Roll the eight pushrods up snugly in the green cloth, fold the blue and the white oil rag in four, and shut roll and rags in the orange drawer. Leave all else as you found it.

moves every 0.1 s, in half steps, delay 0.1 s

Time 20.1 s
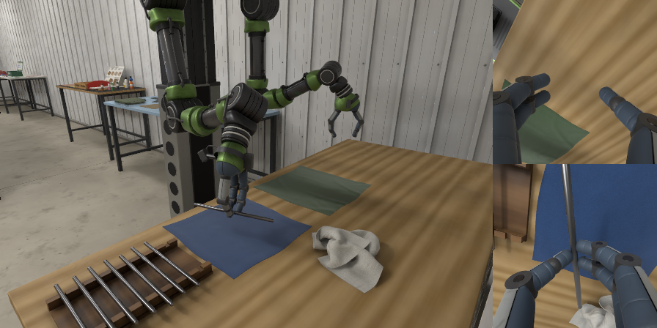C520 R493585409497600496536505593003t500489644i512510646m488509646e451549496 L593577546500600500599500486060t500539646i512462647m488462647e510552597

R609484578507452498500
R609484578507452498500
R609484578504454498500
R607486580504454498500
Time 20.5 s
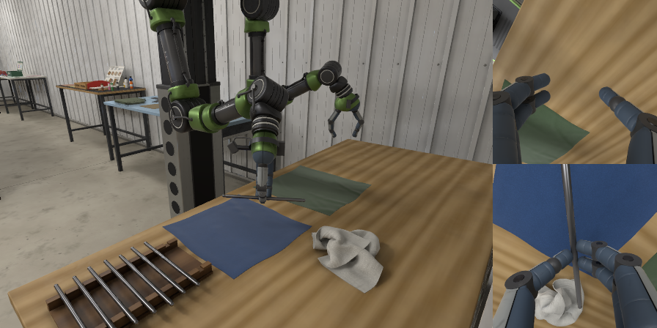C520 R511582422498600498509502600003t500489644i512510646m488509646e453549499 L593577546500600500599500486060t500539646i512462647m488462647e510552597

R605492583504454498500
R601500588504454498500
R596508592501454498500
R594516595501454498500
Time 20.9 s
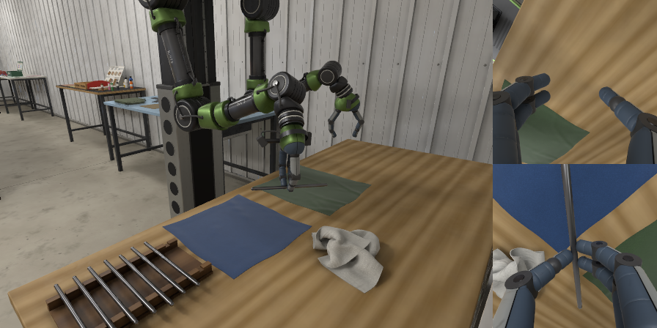C520 R528582435499600500484500599003t500489644i512510646m488509646e457549501 L593577546500600500599500486060t500539646i512462647m488462647e510552597

R590520597501454498500
R592522598501454498500
R589522599501454498500
R589522599501454498500
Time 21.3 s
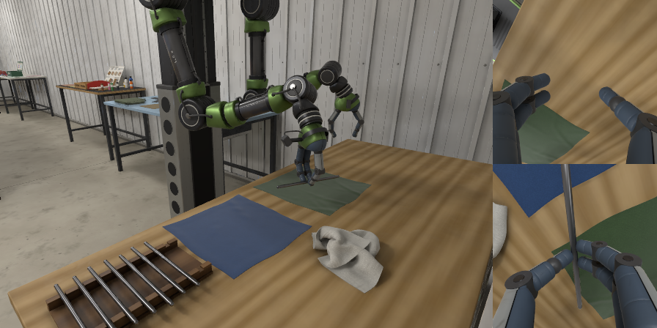C520 R543585451499600500459500591003t500489644i512510646m488509646e460549504 L593577546500600500599500486060t500539646i512462647m488462647e510552597

R587524597501456498500
R583526592501458498500
R573532582501464498500
R560538570501468498500
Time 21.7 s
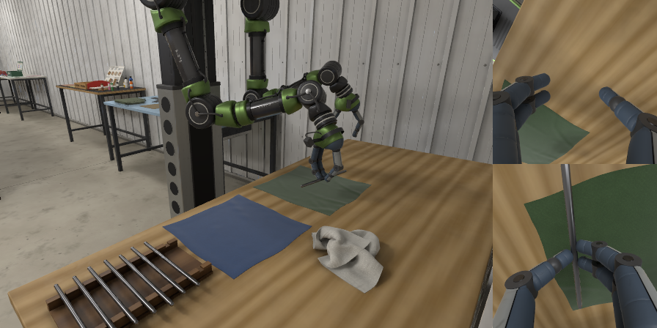C520 R557589466499600500438500579003t500489644i512510646m488509646e465547506 L593577546500600500599500486060t500539646i512462647m488462647e510552597

R545544553501476498500
R533544539501484498500
R520538527501490498500
R512528517
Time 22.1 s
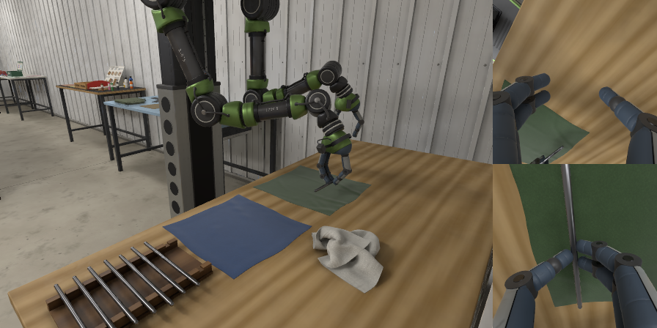C520 R565596475499600500428499570003t500489644i512510646m488509646e469546507 L593577546500600500599500486060t500539646i512462647m488462647e510552597

R504516508500496500500
hold
hold
hold
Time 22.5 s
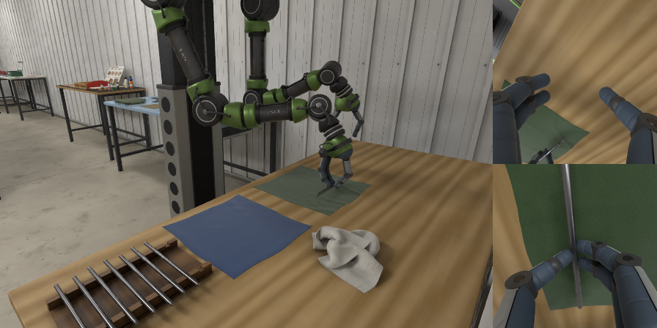C520 R566599476499600500427499568003t500489644i512510646m488509646e470546508 L593577546500600500599500486060t500539646i512462647m488462647e510552597

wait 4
R498498499
hold
hold
R497502500
R497508500500500497500
R496514499
R497520498
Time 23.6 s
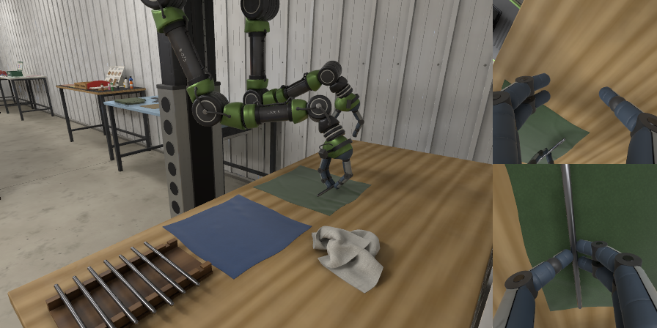C520 R566600476500600500427500568003t500489644i512510646m488509646e469546508 L593577546500600500599500486060t500539646i512462647m488462647e510552597

R498518499
R498516499
hold
hold
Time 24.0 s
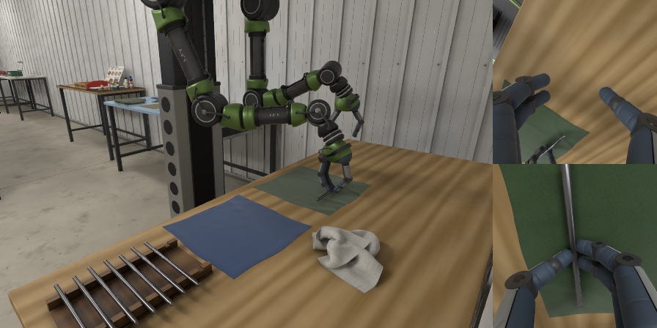C520 R566603475500600500427500568003t500489644i512510646m488509646e469546508 L593577546500600500599500486060t500539646i512462647m488462647e510552597

L497498500
R497500500
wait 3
Rt500507497i500493497m500493497
Rt500503499i500498499m500498499
Rt500499500i500501500m500501500
Rt500498500i500502500m500502500
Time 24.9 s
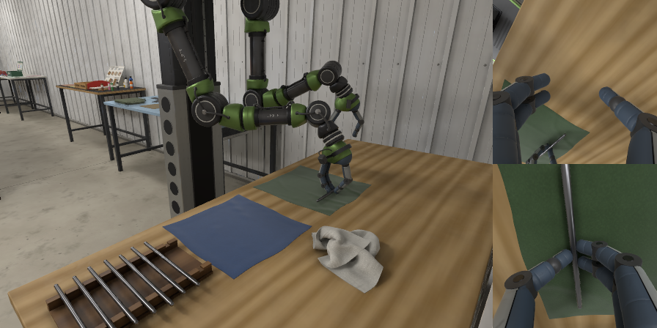C520 R566604475500600500427500568004t500489645i512510646m488510646e469546508 L593577546500600500599500486060t500539646i512462647m488462647e510552597

Rt500498500i500502500m500502500
hold
Rt500499500i500503500m500503500
Rt500498500
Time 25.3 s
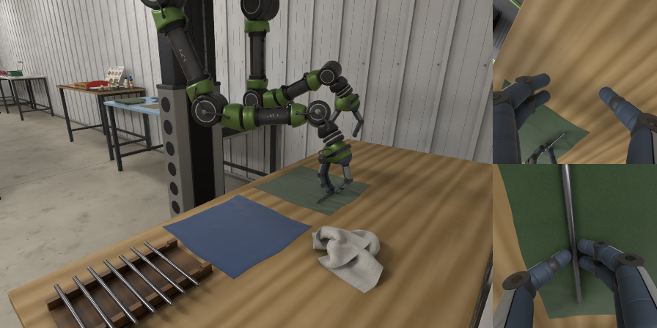C520 R566604475500600500427500568008t500487645i512512646m488512646e469546508 L593577546500600500599500486060t500539646i512462647m488462647e510552597

Rt500498501
hold
hold
hold
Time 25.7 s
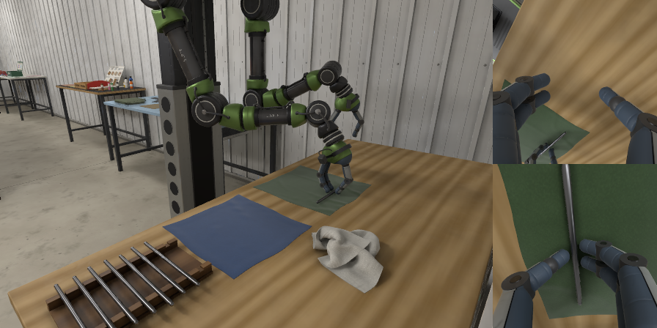C520 R566604475500600500427500568012t500485645i512514646m488514646e469546508 L593577546500600500599500486060t500539646i512462647m488462647e510552597

hold
R497492500
R496486499500502500500
R494472495
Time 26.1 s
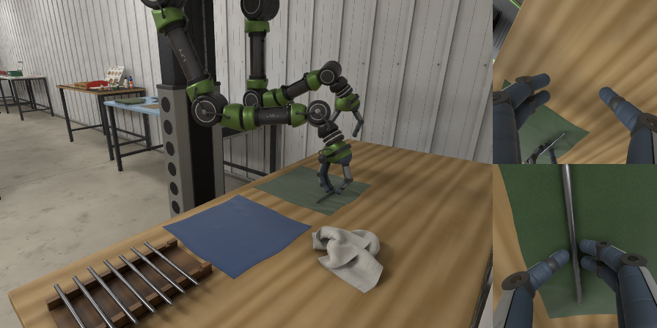C520 R566603475500600500427500568013t500485646i512514646m488514646e469546508 L593577546500600500599500486060t500539646i512462647m488462647e510552597

R488460489500506500500
R475448474500510500500
R457444458500516500500
R438444439500524500500
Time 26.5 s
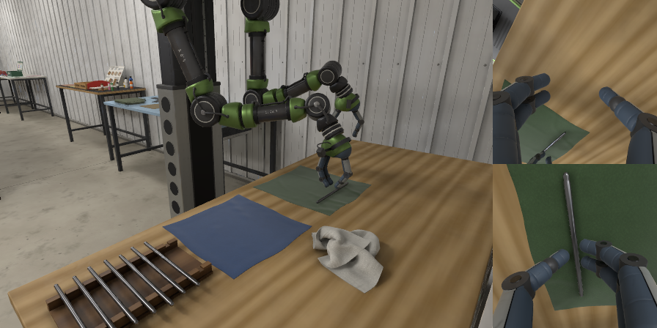C520 R565598474500600500429500570013t500485646i512514646m488514646e468546507 L593577546500600500599500486060t500539646i512462647m488462647e510552597

R426446425500532500500
R417456413500538500500
R413466410500542500500
R409474407500546500500
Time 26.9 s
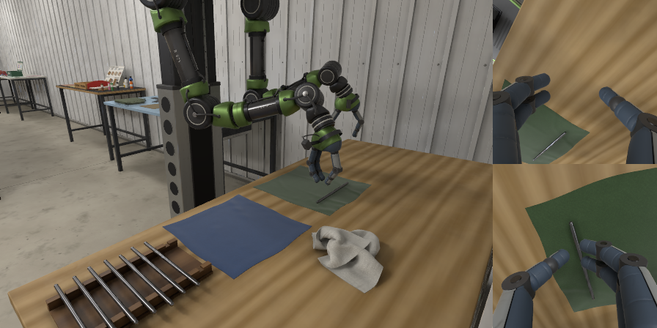C520 R553589461501600500443500582013t500485646i512514646m488514646e463548506 L593577546500600500599500486060t500539646i512462647m488462647e510552597

R408478406500548500500
R406482405499548502500
R407482403499548502500
R406484405499550502500
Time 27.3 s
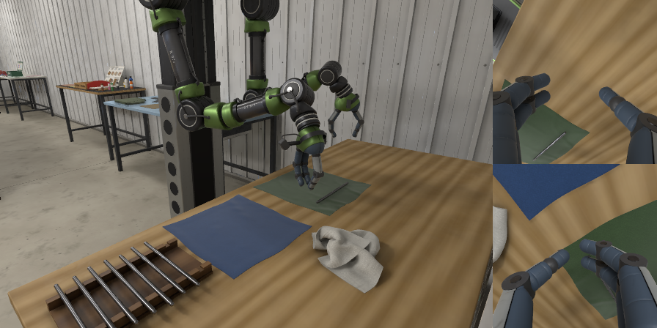C520 R538586446501600500466500594013t500485646i512514646m488514646e459549504 L593577546500600500599500486060t500539646i512462647m488462647e510552597

R405486407499550502500
R403490410499548502500
R399494415497546500500
R394500418496546502500
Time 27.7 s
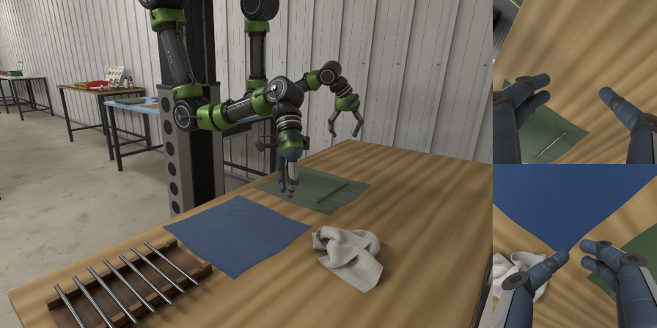C520 R525584432501600500490500599013t500485646i512514646m488514646e456549501 L593577546500600500599500486060t500539646i512462647m488462647e510552597

R389504422496546502500
R386508425496544502500
R385510427495544504500
R385512427493544502500
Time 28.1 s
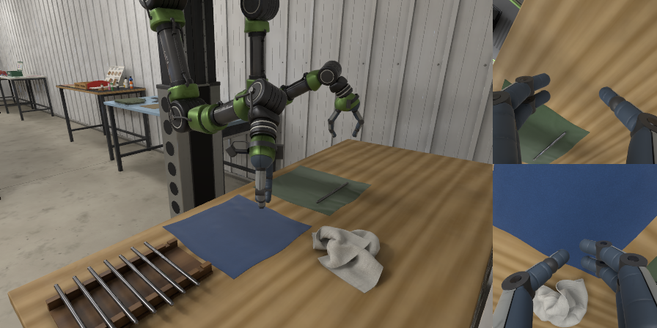C520 R506585417500600498518502598013t500485646i512514646m488514646e453549498 L593577546500600500599500486060t500539646i512462647m488462647e510552597

R385512427493544502500
R385512427493544502500
R385512427495544504500
R387512428495542504500
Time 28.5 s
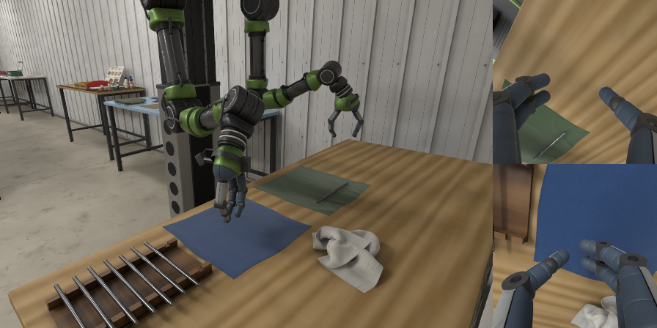C520 R487587405498600496542505591013t500485646i512514646m488514646e450549496 L593577546500600500599500486060t500539646i512462647m488462647e510552597

R390514430495540504500
R399520435495536504500
R408528439495532504500
R424534448496524502500
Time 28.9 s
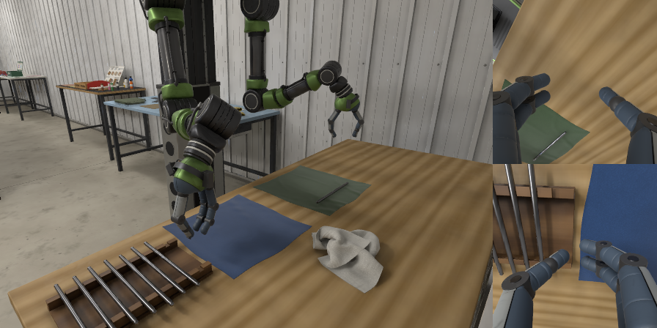C520 R472589395496600494559507581013t500485646i512514646m488514646e448548490 L593577546500600500599500486060t500539646i512462647m488462647e510552597

R438536456496518502500
R456530469
R471522478496506502500
R484512491
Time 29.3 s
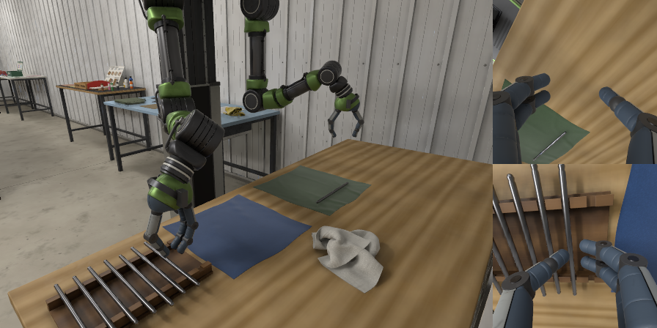C520 R460595386494600493568509573013t500485646i512514646m488514646e447547485 L593577546500600500599500486060t500539646i512462647m488462647e510552597

R492506497499502502500
hold
hold
hold
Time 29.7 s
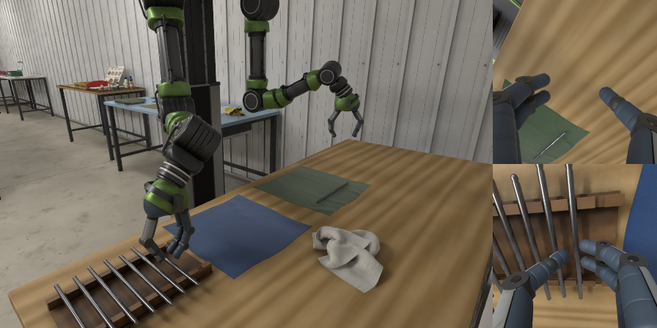C520 R459597385493599493569510572013t500485646i512514646m488514646e447546484 L593577546500600500599500486060t500539646i512462647m488462647e510552597

hold
hold
R500498503
hold
R502498504
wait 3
R499502502
R499506502
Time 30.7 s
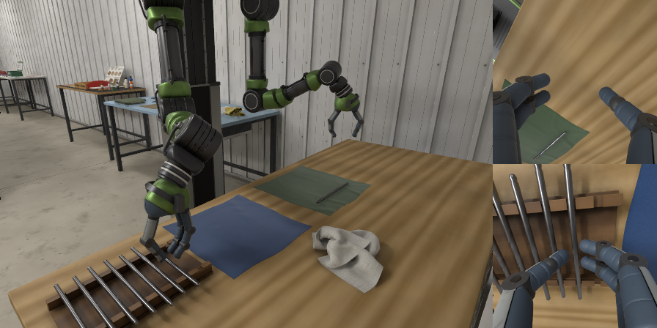C520 R459597386493599493569510572013t500485646i512514646m488514646e447546484 L593577546500600500599500486060t500539646i512462647m488462647e510552597

R500512500
R501518498
R501518498
R501514498
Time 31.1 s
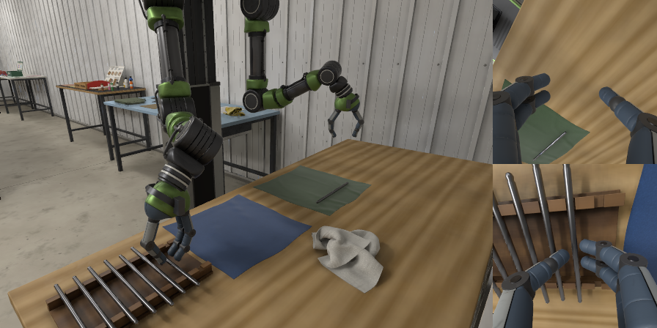C520 R459599385493599493569510572013t500485646i512514646m488514646e447546484 L593577546500600500599500486060t500539646i512462647m488462647e510552597

hold
hold
hold
hold
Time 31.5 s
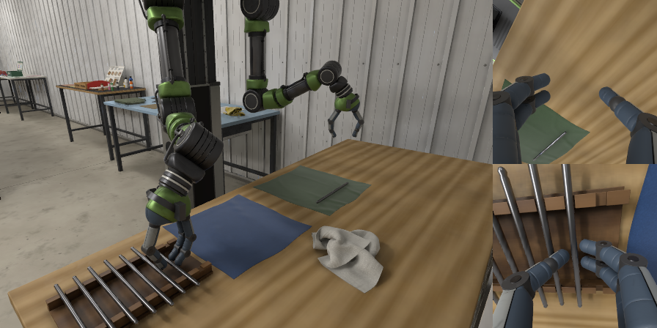C520 R459601385493599493569510572013t500485646i512514646m488514646e447546484 L593577546500600500599500486060t500539646i512462647m488462647e510552597

Rt500505500i500496500m500496500
hold
Rt500505500i500495500m500496500
Rt500506500i500495500m500495500
Rt500503498i500499499m500498499
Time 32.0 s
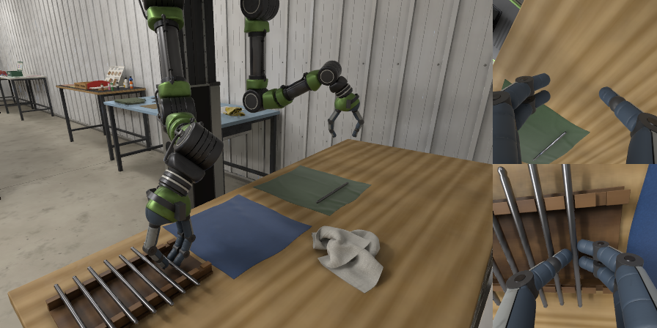C520 R460601385493599493569510572006t500488646i512511647m488511647e447546484 L593577546500600500599500486060t500539646i512462647m488462647e510552597

Rt500507497i500495498m500495498
Rt500512494i500492496m500492496
Rt500513494i500490496m500490496
Ri500489496
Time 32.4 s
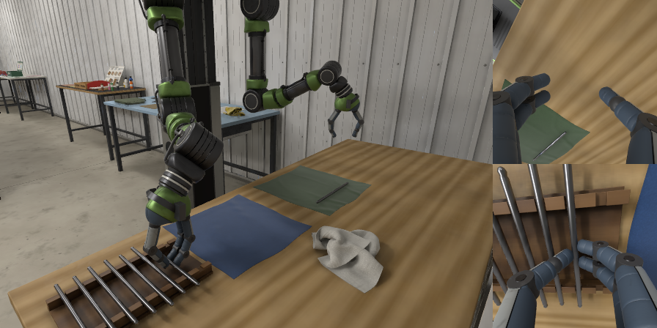C520 R460601385493599493569510572004t500490645i512511647m488511646e447546484 L593577546500600500599500486060t500539646i512462647m488462647e510552597

Rm500490496
hold
hold
R499494502
R499490502
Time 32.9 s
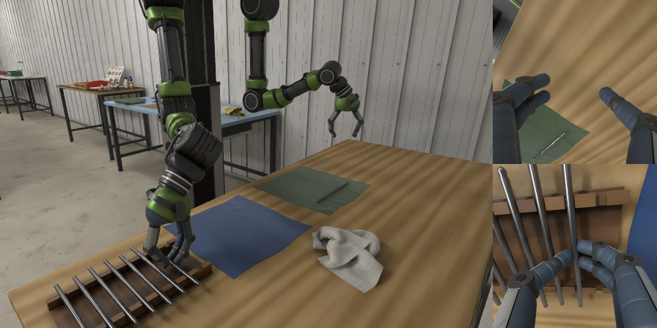C520 R459601385493599493569510572003t500491645i512510647m488511646e447546484 L593577546500600500599500486060t500539646i512462647m488462647e510552597

R502478504
R505468506500498500500
R516456515501494498500
R530446527501488498500
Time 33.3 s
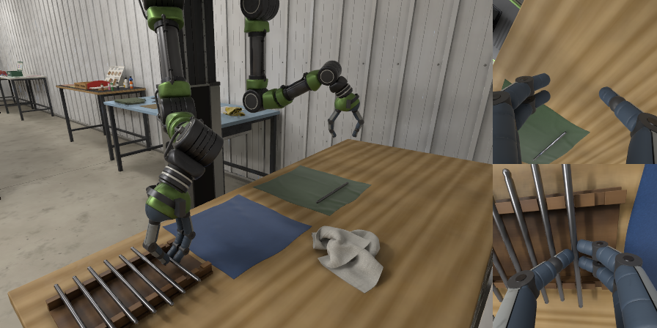C520 R460598385493599493569510572003t500491645i512510647m488511646e448546484 L593577546500600500599500486060t500539646i512462647m488462647e510552597

R551442543504482498500
R568444556505474496500
R585454566505468496500
R596464572505464496500
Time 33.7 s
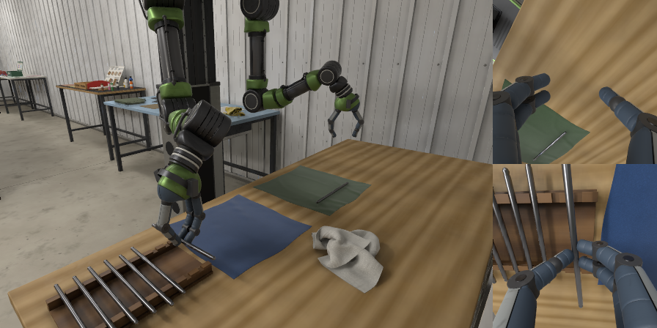C520 R467590390495600494562508578003t500491645i512510647m488511646e448547487 L593577546500600500599500486060t500539646i512462647m488462647e510552597

R603476576504460498500
R605480576504458498500
R607484577506458499500
R607484577506458499500
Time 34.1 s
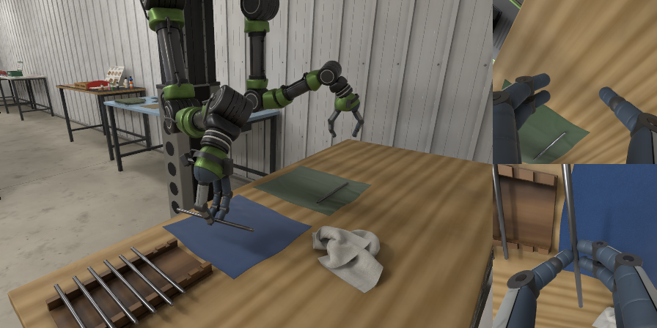C520 R483585402497600495544506590003t500491645i512510647m488511646e449549494 L593577546500600500599500486060t500539646i512462647m488462647e510552597

R609486578504458498500
R609486578504458498500
R607486577504458498500
R607486577504458498500
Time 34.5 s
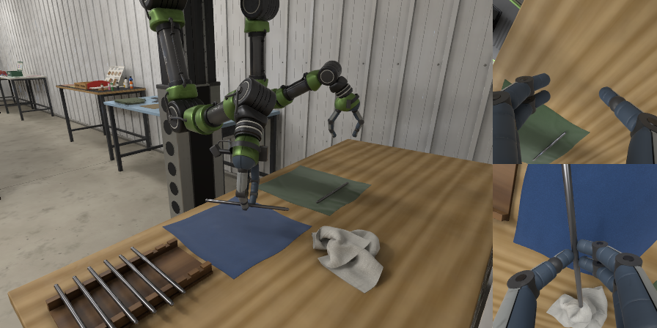C520 R501583414498600497522504597003t500491645i512510647m488511646e452549498 L593577546500600500599500486060t500539646i512462647m488462647e510552597

R606486579504456498500
R605490580504456498500
R601496585504456498500
R596504589504456498500
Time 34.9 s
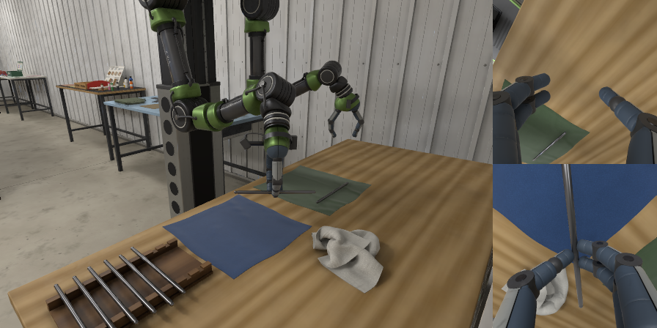C520 R518581427499600498498502600003t500491645i512510647m488511646e455549500 L593577546500600500599500486060t500539646i512462647m488462647e510552597

R592510594501456498500
R587516597501456498500t500511495i500489495
R586520599501456498500
R583524599501456498500
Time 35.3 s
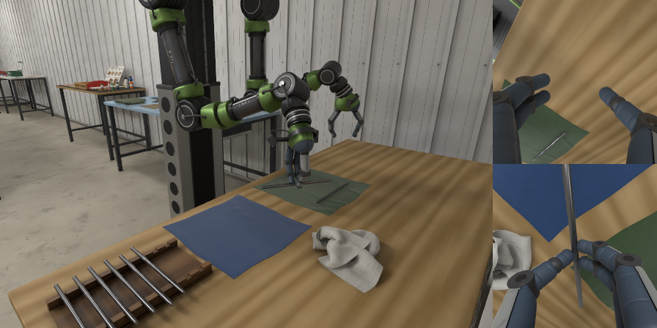C520 R534582441500600499474501596003t500491645i512510647m488511646e458549502 L593577546500600500599500486060t500539646i512462647m488462647e510552597

R583524599501456498500
R583524599501456498500
R583524599501456498500
R578526596500458500500
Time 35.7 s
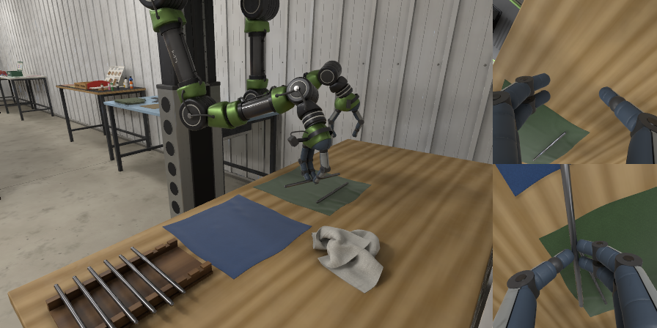C520 R547586457500600500451500587003t500490645i512510646m488511646e461548505 L593577546500600500599500486060t500539646i512462647m488462647e510552597

R570532587500462500500
R561536573501468498500
R547540555501476498500
R533542539501484498500
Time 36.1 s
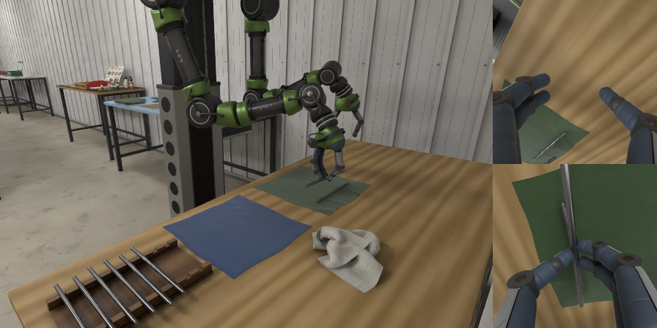C520 R560592471499600499433500574003t500490645i512510646m488511646e466547508 L593577546500600500599500486060t500539646i512462647m488462647e510552597

R520538527501490498500
R511532516
R504524508
R500516503
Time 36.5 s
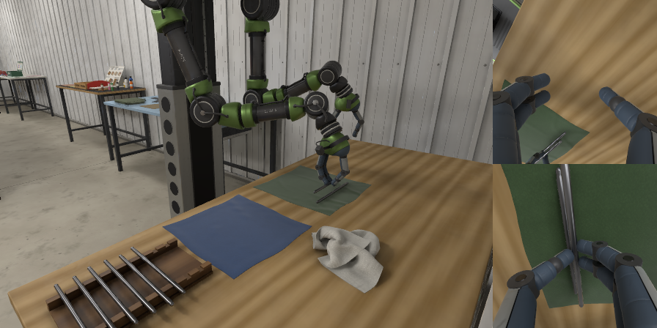C520 R564598477500600500428500569003t500490645i512510646m488511646e468547508 L593577546500600500599500486060t500539646i512462647m488462647e510552597

hold
hold
hold
hold
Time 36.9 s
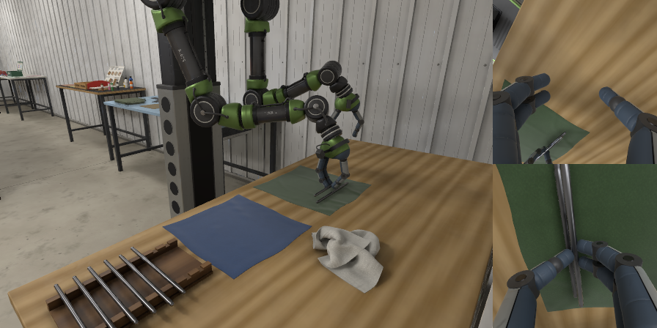C520 R565600477500600500428500569003t500490645i512510646m488511646e468547508 L593577546500600500599500486060t500539646i512462647m488462647e510552597

Rt500510496m500489495
hold
R497498500
R496498499
hold
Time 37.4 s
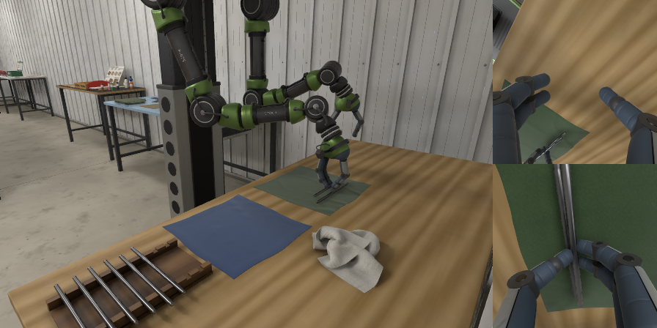C520 R565600477500600500428500569003t500490645i512510646m488510646e468547508 L593577546500600500599500486060t500539646i512462647m488462647e510552597

hold
hold
R497502500
R497504500500498500500
R497506500
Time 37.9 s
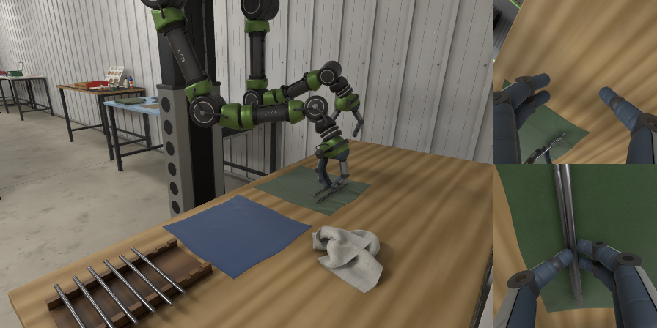C520 R564600477500600500428500569003t500490645i512510646m488510646e467547508 L593577546500600500599500486060t500539646i512462647m488462647e510552597

R497506500
hold
R499502502
hold
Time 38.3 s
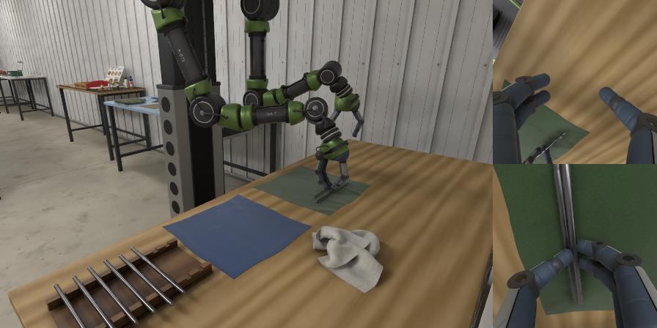C520 R564602477500600500427500568003t500490645i512510646m488510646e467547508 L593577546500600500599500486060t500539646i512462647m488462647e510552597

hold
hold
R498498499t500508497i500492497m500492497
Rt500503499i500497499m500497499
Rt500499500i500501500m500501500
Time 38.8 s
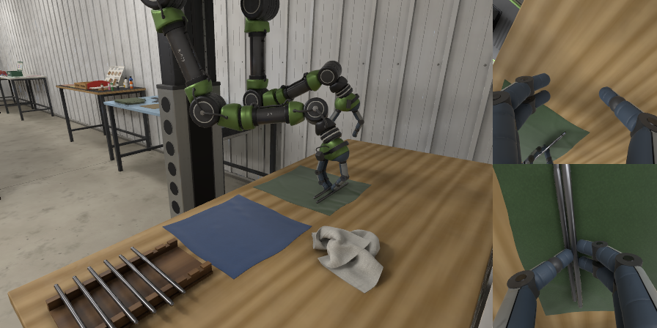C520 R564602477500600500427500568003t500490645i512510646m488510646e467547508 L593577546500600500599500486060t500539646i512462647m488462647e510552597

Rt500498500i500502500m500502500
Rt500497500i500503500m500504500
Ri500503500
Rt500497500i500502500m500502500
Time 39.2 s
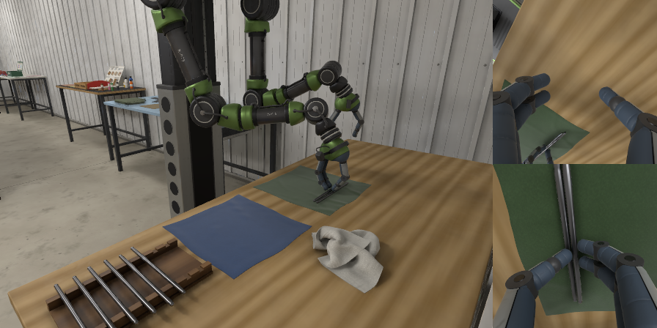C520 R565602477500600500427500568007t500488646i512512647m488512646e467547508 L593577546500600500599500486060t500539646i512462647m488462647e510552597

hold
hold
hold
hold
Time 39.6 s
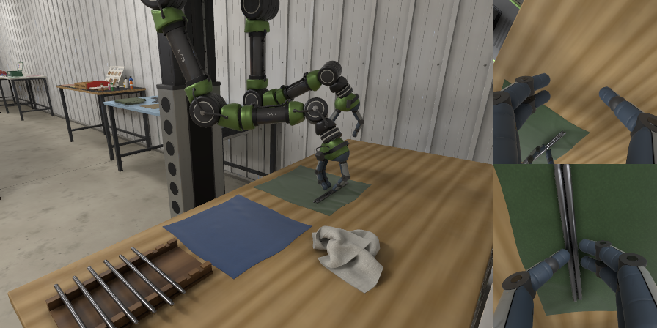C520 R565602477500600500427500568012t500485646i512514647m488514646e467547508 L593577546500600500599500486060t500539646i512462647m488462647e510552597

hold
R497494500
R497488500
R495476496500502500500
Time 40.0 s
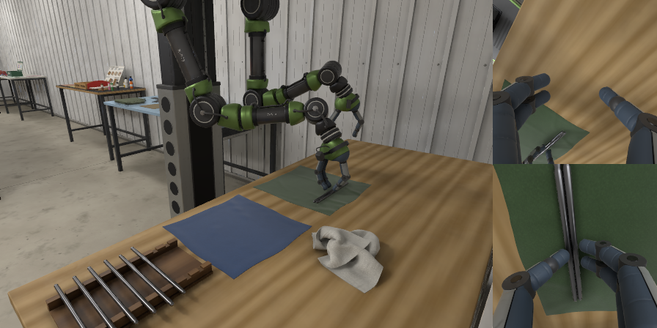C520 R564602477500600500427500568012t500485646i512514647m488514646e467547508 L593577546500600500599500486060t500539646i512462647m488462647e510552597

R490464490500504500500i500501500
R479454472500510500500
R465448454500516500500
R449448432500524500500
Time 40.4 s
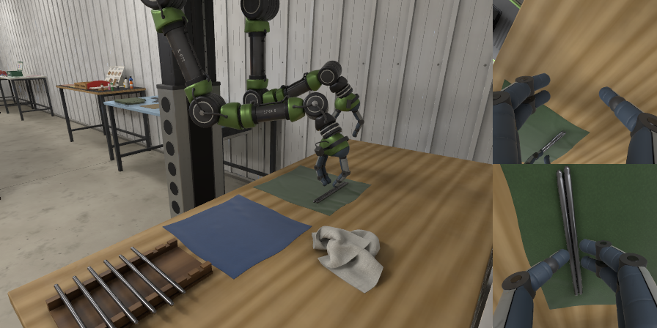C520 R563597475500600500428500570012t500485646i512514647m488514646e467547508 L593577546500600500599500486060t500539646i512462647m488462647e510552597

R434452418500530500500
R424462408500538500500
R418470406500542500500
R413476405499546502500
